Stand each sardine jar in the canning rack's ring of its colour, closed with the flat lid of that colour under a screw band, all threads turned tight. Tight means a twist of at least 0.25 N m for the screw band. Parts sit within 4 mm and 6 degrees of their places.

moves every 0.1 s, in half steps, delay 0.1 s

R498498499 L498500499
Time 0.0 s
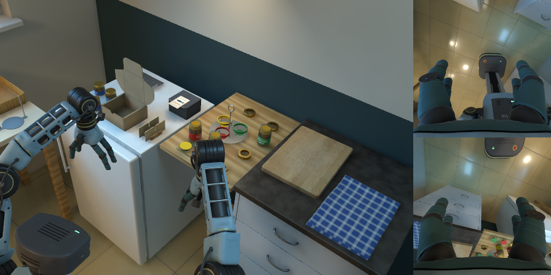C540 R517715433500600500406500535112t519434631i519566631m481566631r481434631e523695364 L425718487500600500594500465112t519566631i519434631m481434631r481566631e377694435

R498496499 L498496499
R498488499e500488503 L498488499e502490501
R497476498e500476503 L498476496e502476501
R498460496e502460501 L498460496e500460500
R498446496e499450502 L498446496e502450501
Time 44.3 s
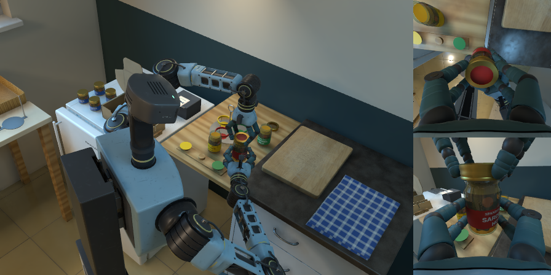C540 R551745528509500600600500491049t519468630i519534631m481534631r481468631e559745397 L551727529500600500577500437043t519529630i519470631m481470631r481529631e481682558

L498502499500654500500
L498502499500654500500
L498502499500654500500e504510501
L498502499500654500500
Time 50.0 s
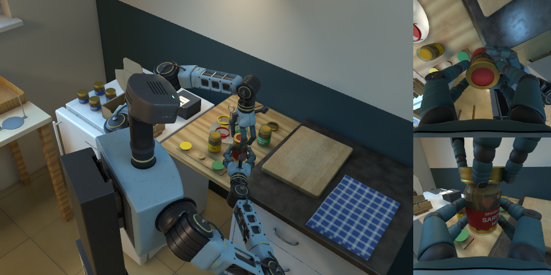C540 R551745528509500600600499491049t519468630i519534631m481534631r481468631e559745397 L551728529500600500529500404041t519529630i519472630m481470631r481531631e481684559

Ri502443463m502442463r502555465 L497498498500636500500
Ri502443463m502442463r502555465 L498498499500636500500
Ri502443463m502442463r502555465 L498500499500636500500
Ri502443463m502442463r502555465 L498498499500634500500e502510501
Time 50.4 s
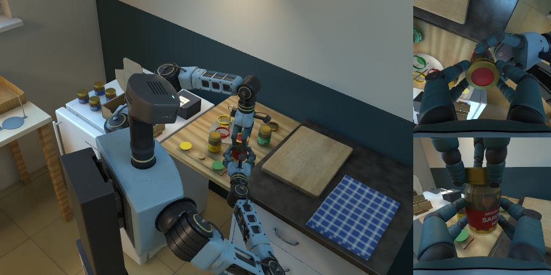C540 R551745528509500600600499491049t519468630i519534631m481534631r481468631e559745397 L551728529500600500458500409041t519529630i519472630m481470631r481531631e482686559

Ri502443463m502442463r502555465 L497500498500634500500
Ri502443463m502442463r502555465 L496498499500632500500
Ri502443463m502442463r502555465 L496498499500618500500
Ri502443463m502443463r502555465 L497498500500598500500
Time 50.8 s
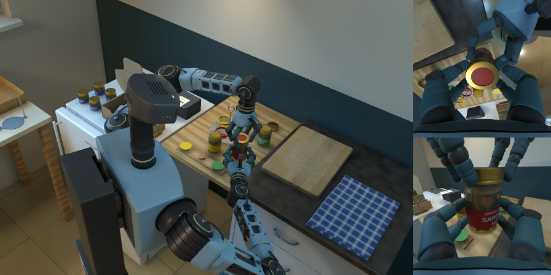C540 R551745528509500600600499491049t519468630i519534631m481534631r481468631e559745397 L551728529500600501409500459041t519529630i519472630m481470631r481531631e482687559

Rt499540483i502443463m502443463r502555465 L497498500499566502500
Ri502443463m502443463r502555465 L497498498499538502500
Ri502443463m502443463r502555464
Ri502443463m502443463r502555464
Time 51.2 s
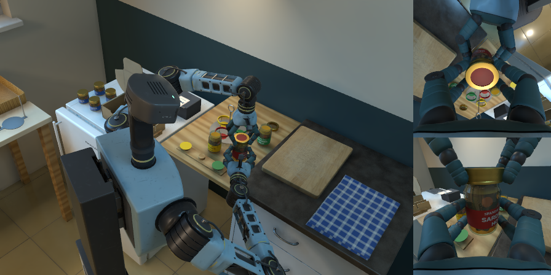C540 R551745528511501599599500489050t518468630i519534631m481534631r481468631e559745398 L551729529500600500400500492039t520527630i519472630m481470631r481531631e483689559

Ri502443463m502443463r502555464
Ri502443463m502443463r502555464 L497498500
Rt500532489i502452477m502452477r502546478
Rt500511498i501482496m501482496r501518496
Rt500499500i500501500m500501500r500499500 Lt498496499i501513498m501515497r501483496
Rt500497500i500503500m500503500r500497500
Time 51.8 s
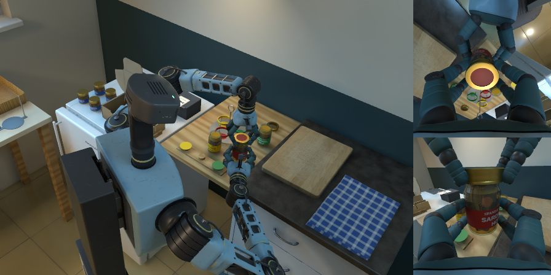C540 R551745528511501599599500489051t518467630i519534631m481534631r481467631e559745398 L551729529500600500400500493039t520527630i519472630m481470631r481531631e483689559

Rt500496500i500505500m500505500r500496500
Rt500489500i500512500m500512500r500488500 Li501511498m501515497r501484497
Ri500510500m500510500r500487500 L498496499
Rt501493500i500507500m500506500r500492500 L499488512500496500500i501511497m501516496r501484496
